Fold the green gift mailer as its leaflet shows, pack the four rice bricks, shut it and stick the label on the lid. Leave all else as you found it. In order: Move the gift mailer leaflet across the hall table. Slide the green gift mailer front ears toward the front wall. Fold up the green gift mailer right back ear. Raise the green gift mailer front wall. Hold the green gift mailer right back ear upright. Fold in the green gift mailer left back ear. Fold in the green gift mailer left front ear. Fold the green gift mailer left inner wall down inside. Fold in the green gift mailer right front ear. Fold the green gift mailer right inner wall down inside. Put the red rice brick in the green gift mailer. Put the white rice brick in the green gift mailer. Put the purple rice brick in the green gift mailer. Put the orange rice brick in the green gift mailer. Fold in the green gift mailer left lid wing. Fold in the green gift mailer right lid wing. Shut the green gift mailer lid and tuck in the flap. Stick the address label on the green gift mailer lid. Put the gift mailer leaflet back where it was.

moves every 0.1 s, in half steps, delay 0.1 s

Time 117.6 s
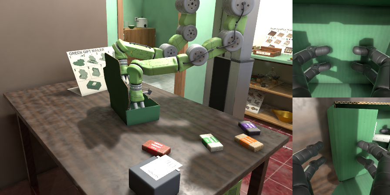C521 R472614579513595472539469413068t518458644i518542644m482543644r482457644e534564626 L487634543499600500542500409040t519528630i518472630m482472631r482528630e562553546

R500540498506500503500i500503500 Lr500500502
R497536506i500499500m500499500 Li500495504
R497522506i500497500m500498500
hold
hold
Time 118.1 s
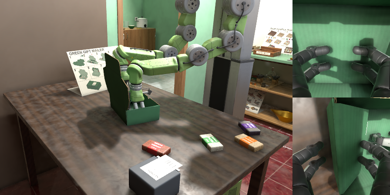C521 R472622578512596475540472412071t518458644i518545645m482544644r482457644e534566625 L487634543499600500542500409040t519528630i518472631m482472631r482528630e562553546

Ri500498500m500498501
Ri500498500 Lt499501501
Rt500503497m500499500r500503496
R502502500500500502500t500505493i500499500r500505493
R504504502500500504500t500505493r500505493
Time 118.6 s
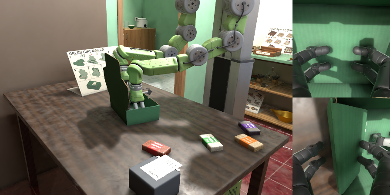C521 R472622578511596475539472412067t518459643i518543645m482542644r482460643e534566625 L487634543499600500542500409040t518528631i518472631m482472631r482528631e562553546

R506506505501500506500t500504494r500504493 Lm500499501
R506508505501502508500r500504493
R508508505501502508500t500502498r500505494
R507508507501502508500r500505496
R507508507503500508500t500500499r500505498
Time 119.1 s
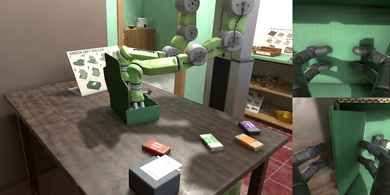C521 R473623579505597475540475412063t518465635i518544644m482543644r482468632e539568627 L487634543499600500542500409040t518528631i518472631m482472631r482528631e562553546

R509510507503500510500t500501498r500504499
R508510505501502510500t500501498r500505500
R509512507501502510500t500502498r500505500
R509512509503502512500r500505500
R509512509503502512500t500501499r500505500 Lr500501502
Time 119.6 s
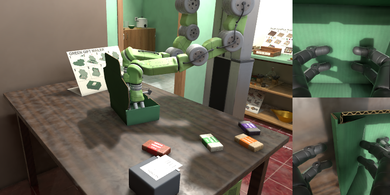C521 R474625581497597476541479411061t518467633i518544644m482543644r482474631e544570629 L487634543499600500542500409040t518528631i518472631m482472631r482528631e562553546

R509512507501502512500t500501499r500505500
R509512507501500512500r500505500
R507510507503500512500t500499501r500505500
R507508507503502510500t500495505r500505500
R507508507501502510500t500496505r500505500
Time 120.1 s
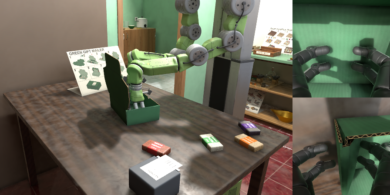C521 R476628583487597478541485410061t518467632i518545644m482542644r482481631e552572632 L487634543499600500542500409040t518528631i518472631m482472631r482528631e562553546

R507510507501502508500r500505500
R506508505501500508500r500505500 Lt501500500
R506508505501500508500r500505500
R506506505501500506500r500505500
R504506504501502506500r500505500 Li500496503
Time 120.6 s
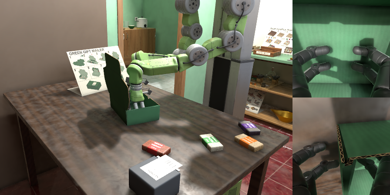C521 R478629584480596478541488410065t518464637i518545644m482542644r482489631e557573635 L487634543499600500542501409040t519528631i518472631m482472631r482528631e562553546

Rr500505500
Rt500502500i500493500m500496500r500502499
Rt500510497i500479497m500481497r500510493 Lt499500500
Rt500519494i500463491m500466491r500518486
Rt500523490i500455484m500458484r500524480
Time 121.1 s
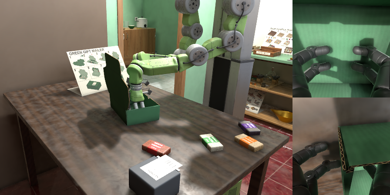C521 R478630585477595479540490409051t518469635i518537644m482534643r482492630e559573636 L487634543499600500542500409040t519528631i518472631m482472631r482528631e562553546

Rt500516493i500465486m500467486 Lm500499501
Rt500506498i500471488m500472488 Lr500501502
Rt500510497i500477481m500475480r500530480 Lm500499501
Rt500520490i500474470m500471469
Li500495503
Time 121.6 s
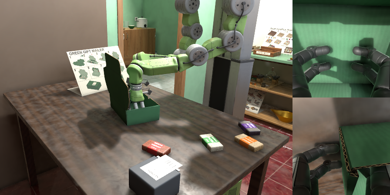C521 R478630585477595479540489409004t518492627i518513637m482514637r482494629e559573636 L487634543499600500542500409039t518528630i518472630m482472631r482528631e562553546

Rt500514492i500474472m500472471
Ri500472473m500470472r500528481
Rt500510494i500474477m500472476r500526484 L506512501t500497500i500500502m500502500r500497501
Rt500507497i500479482m500477481r500522489 L504492498t500492500i500508501m500508500r500491500
Rt500505498i500482485m500480484r500519491 L502464500502500500500t500488500i500512500m500512500r500488500
Rt500503500i500483487m500481486r500516494 L491434505509500507500t500495500i500505500m500505500r500494500
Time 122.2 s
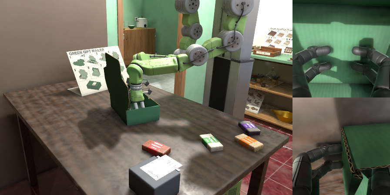C521 R477630585477595479540490409004t518496626i518517635m482518636r482498628e559573636 L487633542500600500542500409031t518523631i518476631m482477631r482524631e563552546

Rt500502500i500485489m500482487r500514494 L483416512519498514500t500501499i500503497m500503498r500497498
Rt500502500i500487491m500484489r500514493 L473416527536498526500t500505500i500502500m500502500r500498500
Rt500502499i500489492m500486490r500514492 L462420540551496535500t500499500i500504500m500504500r500496500
Ri500490494m500486491r500513492 L455430552556496540500t500496501m500503501
Rm500487491 L450440559553496537500t500494500
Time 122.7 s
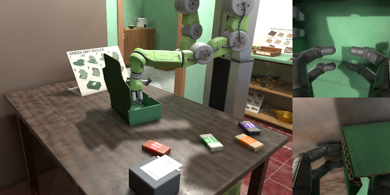C521 R478630585477595479541490409005t518495627i518516633m482519634r482498630e559573636 L480613550480594527540533415021t518521630i518483631m482484630r482517630e570551543

R502500500t500502499i500491495m500487492 L447460571543496530500t500498499i500502499m500502499r500498499
L445478583534496523500t500497499i500506498m500506498r500495498
L447490589528498519500t500501500i500501500m500501500r500499500
L449494587526498517500t500498500i500503499m500503499r500497499
Rm500488493r500513492 L456494576521496514500t500499500i500497501m500497501r500502501
